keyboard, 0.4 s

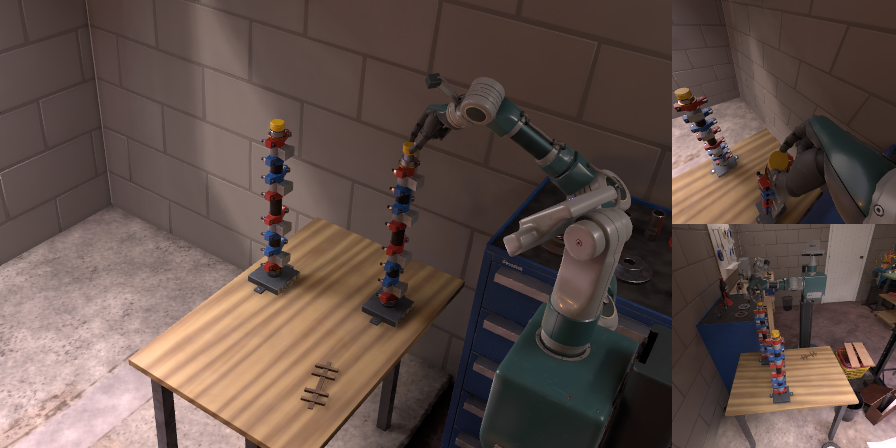R 222 762 1441, -50 87 2, 2 -1 100, 16, tips 16 25 124, 16 67 125, 7 45 62, -10 43 56, -22 42 51. Base. Camera 1248, 4 57 82, 100 -6 0

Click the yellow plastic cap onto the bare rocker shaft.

> f8 x15
